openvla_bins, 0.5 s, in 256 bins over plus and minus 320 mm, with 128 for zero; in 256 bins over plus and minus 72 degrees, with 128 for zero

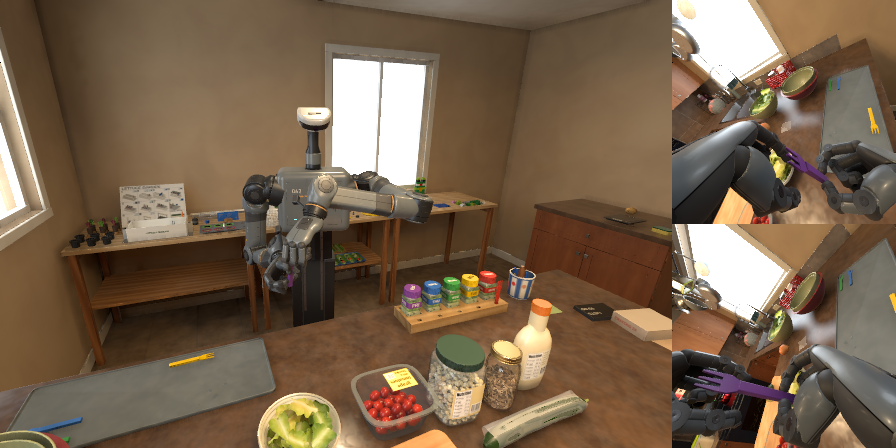R -126 164 906, 71 23 -67, -67 52 -53, 1, tips 17 32 107, 25 56 108, 6 44 65, -13 42 57. L -101 112 867, -1 95 32, 47 -28 84, 21, tips 16 -20 124, 26 -72 125, 6 -44 75, -13 -40 67. Base. Camera 701, 1 -95 -32

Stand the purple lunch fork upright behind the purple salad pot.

137 132 119 127 142 128 1 128 128 128 128 128 128 128 128 128 128 128 128 128 128 128 128 128 128 15 128 124 128 128 133 128 128 128 128 128 128 128 128 128 128
